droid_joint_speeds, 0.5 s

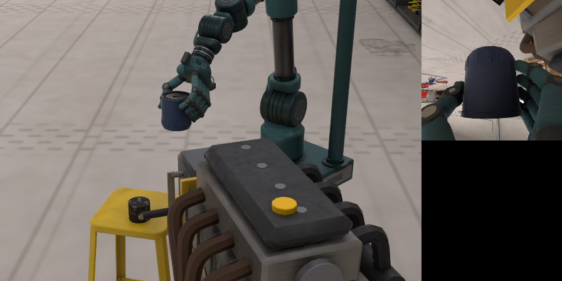R joints -12 2 109 -1 23 -90, 591 120 1173, 70 15 -70, -21 98 0, 75, tips 0 -49 144, 35 39 146, 12 45 147, -12 44 147, -35 37 146. Camera 1616 1356 1803, -62 -67 -41, -73 68 0

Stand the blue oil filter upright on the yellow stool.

[0.34, -0.01, 0.38, -0.01, -0.36, -0.01, 0.53, 0.000, 0.000, 0.000, 0.000, 0.000, 0.000, 0.000, 0.000, 0.000, 0.000, 0.000, 0.000, 0.000, 0.000, 0.000]
